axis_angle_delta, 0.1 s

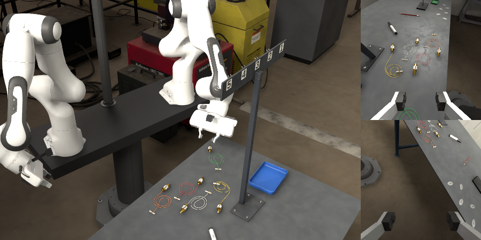R 371 -578 164, 47 54 -70, 88 -31 35, 80. L 566 86 167, 33 -71 -62, -89 -46 6, 46. Camera 1590 -915 1259, -63 52 -57, 63 77 1

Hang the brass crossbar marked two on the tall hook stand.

right position: 0.0 0.0 0.0; rotation: 0.93 -0.02 0.38 0.1
left position: 3.9 -1.3 -4.3; rotation: 0.34 -0.15 0.93 4.3
